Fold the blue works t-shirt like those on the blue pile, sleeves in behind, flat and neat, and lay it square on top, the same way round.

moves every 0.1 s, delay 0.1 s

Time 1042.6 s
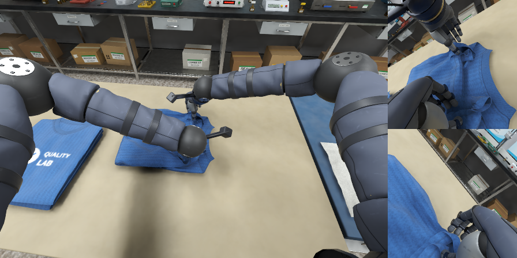C548 R499620386500600500475500597033t515524624i521571625m504573625r488571622l472574609e572541327 L494622340500600500530500405014t516464622i521439624m504432624r488435622l473433609e429537316 E493549

R500501500t503534487i499481494m500490497r500495500l500494500 Lt503476487i499515494m500510497r500504500l500504500
Rt504537483i499479493m500488496r500496500l500496500 L500501500501500500500t503484492m500507498r500505500l500505500
R499500501t503524488i500485495m500490497r500496500l501496500 Lt503488494i500514495m500503500r500504500l500504500
R499500501501500500500t502514494r500496500l501496500 L501500499t503487494i500515495m500503500r500504500l500504500
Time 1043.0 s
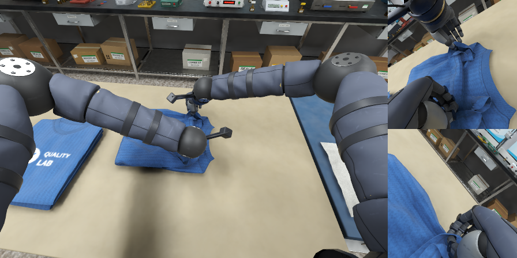C548 R499620386500600500475500597000t516549616i520560623m504562622r488566622l472568609e572542327 L494622340500600501530501405000t516449616i520443623m504443621r488440622l472438609e429538316 E493549

Rt502510496i500487496m500496500r500495500l500495500 L501499499501500501500t503488495r500503500l500503500
Rt501509497i499487496m500496500r500495500l500495500 Lt503486493i500517494m500504500r500503500l500503500
Rt501507497i499487496r500496500l500496500 L500500500501500500500t503486493r500503500l500503500
R500500501501500500500t501509497i499486496m501495499r500497500l500496500 L500500500501500500500t504483491i500519493m500505499r500503500l500503500
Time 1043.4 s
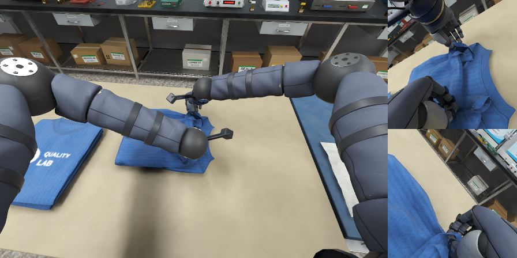C548 R499620387500600501475499597000t517550617i521560624m504560623r488560622l472562610e572542327 L494622340499600502530502405000t515449618i521444624m504445622r488443622l472442609e430538316 E493549

Rr500497500 L499500499501500500500m500505498r500503500l500503500
R500500500501500501500t502513494i499484494m501494498 L500500499501500501500t504481489i496519492m500506498r500503500l500503500e499506501
Rt502519490i499480492m500492497r500498500l500498500 L500500500502500501500t504483490m501508497r500503500l500503500e499507501
R500500500501500500500t503520488i499479491m500491496r500498500
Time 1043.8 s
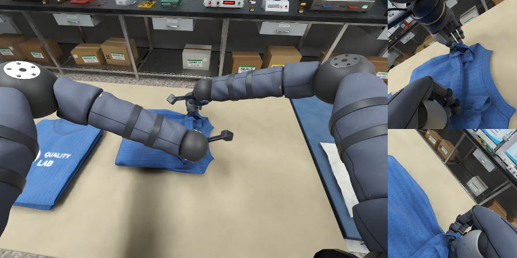C548 R499621387499600503475497597000t517549618i520560625m505559624r488557622l472559609e572543327 L494623340498600504530504405000t516440614i524455621m504447622r488447622l472445609e430540316 E493549

R500500501501500500500t503522487i500478491m500491496 L500500499t499517510i498495504m500500503r500505500l500505500
Rt504523486i500477490m501491496l500499500 Lt499517510r500505500
R500499500501500501500m501491496r500499500l500499500 Lt499515509i497498502m500501502
R500500500502500500500i493479491m500492497r500498500l500498500 Lt500512507i498503500m500504501
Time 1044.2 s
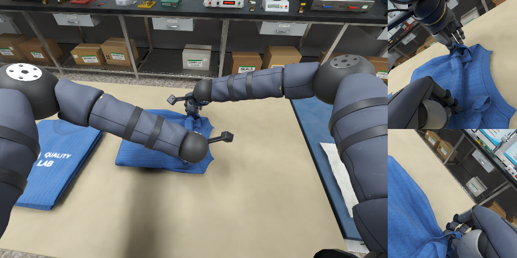C548 R499621387499600504475496597000t518552618i526558625m504556623r488555622l472557610e572543327 L494623340498600505530505405000t514443618i523449625m504448625r488452622l472450609e430540317 E493549

Rt503521487 Lt501511506i499505499m500505500
Ri496478490 Lt501510505
Rt505522487i500477490r500499500l501499500 Lt503499499i498511496m501506497
Ri500476489m502491496r500499500 Lt504483490i496519491m502510494
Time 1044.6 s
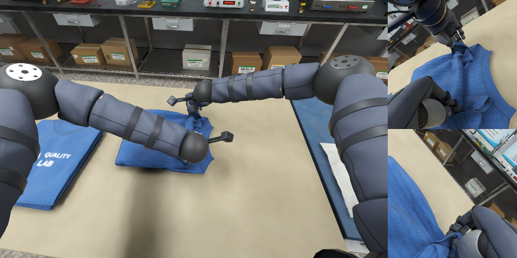C548 R499621387499600505475495597000t516553618i523559625m503555623r488553622l472556610e572543327 L494623340498600505530505405000t514444621i523448626m503450627r488453622l472451609e430540317 E493549

Rt503522486l500498500 Lt507472481i495526487m502514492
Rr500499500 Lt506473482
Ri497475489m501491496r500499500
Lt506475483m501513492
hold
Rt504522486m501490496r500499500
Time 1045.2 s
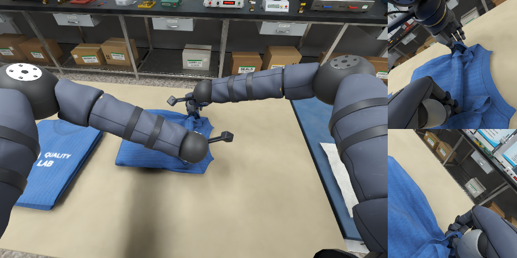C548 R499621387499600505475495597000t516553618i523558626m504555624r488552622l472553610e572543327 L494623340498600505530505405000t514441619i523450625m504451626r488453622l472451609e430540317 E493549

Rl500499500
Rt504523485m500490495
Ri496475488r500499500
hold
Ri496474488
hold
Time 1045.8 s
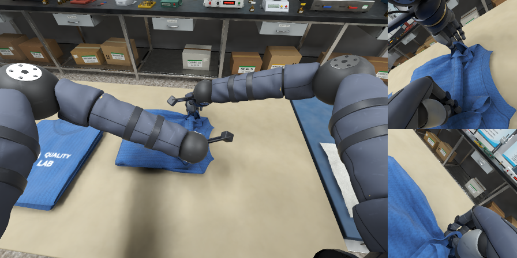C548 R499621387499600505475495597000t516553618i523558626m503554624r488550622l472553610e572543327 L494623340498600505530505405000t514440619i522450625m503451626r488453622l472451609e430540317 E493549

Rm502491495
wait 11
L500499500t506481487i496520490m501510494r500498500l500498500
L500498500t503502499i498505497m500497498r499489501l498491501
L500498500t503523505i499487500m500485500r499476502l499480501
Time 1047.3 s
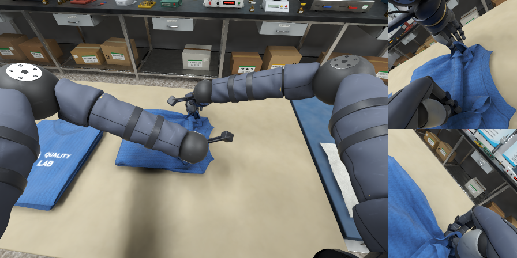C548 R499621387499600505475495597000t516553618i523558626m504554624r488550622l472553610e572543327 L494622340498600505530505405000t513440618i522451625m503452625r488453622l472451609e430540317 E493549

L500498500t502536507i501479501m500477502r500481500l500479500
L500497500i500482501m501480502r501486499l502485499
L499497500499500500500t502535509i501481503r501494498l501493499
L499497500i499490501m502494500l501497499
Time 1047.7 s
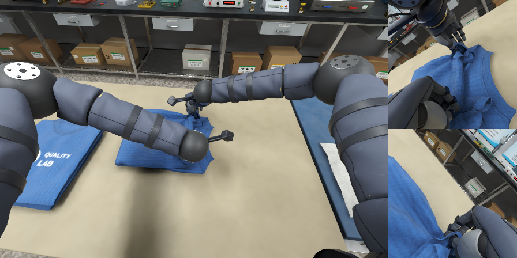C548 R499621387499600505475495597000t516553618i523558626m504554624r488550622l472553610e572543327 L494621340498600505530505405009t513460622i522439625m502434625r487432622l471429610e430540316 E493549

L500497501m501498500
L500497500
L500498500
L500498500
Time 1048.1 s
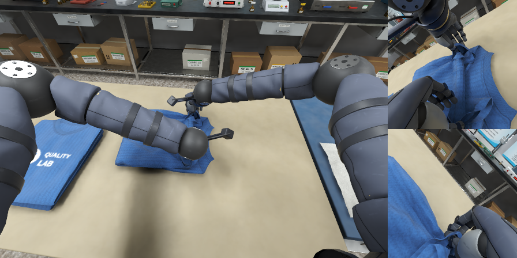C548 R499621387499600505475495597000t516553618i523558626m504554624r488550622l472553610e572543327 L494620340498600504530504405033t515477625i521429626m504429625r488428621l472427609e429539316 E493549

L500498501500499499500
L499501500
L499504500499500500500
L500506500
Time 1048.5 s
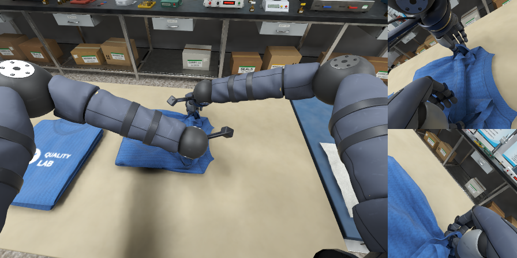C548 R499621387499600505475495597000t516553618i523558626m504554624r488550622l472553610e572543327 L494620340499600504531504405033t515477625i521429626m504429625r488428621l472426609e429539316 E493549

L500506500
L500506500
L500506500
L499506500
